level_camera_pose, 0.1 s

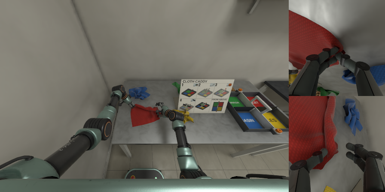R 112 689 459, -38 62 68, 15 -68 71, 42, tips 0 -30 146, 12 29 147, -12 29 147. L -105 711 505, 34 94 8, -55 13 82, 0, tips 0 5 145, 12 -5 148, -12 -6 145. Base. Head 0 49. Camera 1551, 0 75 66, 100 0 0
R528672365462562568515432571042t500500500i500500500m500500500 L474678376534594508445513582000t500500500i500500500m500500500 B500500500 E500500

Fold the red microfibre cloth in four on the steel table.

R532666363462566564509433574044t500499500i500501500m500501500 Lt500480488i500520490m500515493
